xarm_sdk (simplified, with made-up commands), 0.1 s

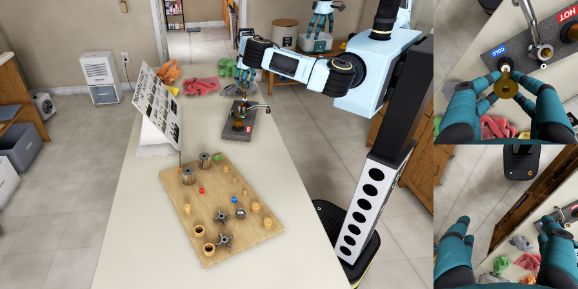R 363 -195 368, 0 0 -100, 0 100 0, 112, tips 19 -66 131, 19 66 131, -19 66 131, -19 -66 131. L 562 83 160, -1 0 -100, -7 100 0, 15, tips 19 16 130, 19 -15 131, -19 -16 130, -19 17 131. Base. Camera -259 1073 767, 58 -55 -61, -71 -70 -4
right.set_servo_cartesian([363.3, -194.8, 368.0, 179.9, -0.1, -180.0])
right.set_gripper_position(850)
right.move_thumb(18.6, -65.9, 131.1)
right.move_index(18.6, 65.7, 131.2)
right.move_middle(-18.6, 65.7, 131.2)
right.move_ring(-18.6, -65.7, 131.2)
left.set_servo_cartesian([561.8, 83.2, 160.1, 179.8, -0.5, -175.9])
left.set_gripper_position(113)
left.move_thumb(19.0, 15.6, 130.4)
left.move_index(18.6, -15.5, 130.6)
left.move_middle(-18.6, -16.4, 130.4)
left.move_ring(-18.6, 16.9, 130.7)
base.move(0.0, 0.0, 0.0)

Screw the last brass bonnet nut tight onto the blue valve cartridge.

right.set_servo_cartesian([363.0, -193.9, 368.3, 180.0, -0.1, -180.0])
left.set_servo_cartesian([564.3, 80.5, 149.4, 180.1, -0.1, -175.9])
left.set_gripper_position(2)
left.move_thumb(18.2, 4.6, 126.4)
left.move_index(18.6, 2.9, 122.0)
left.move_middle(-18.6, 2.0, 122.7)
left.move_ring(-18.6, -2.0, 122.7)
base.move(0.1, -0.1, 0.0)
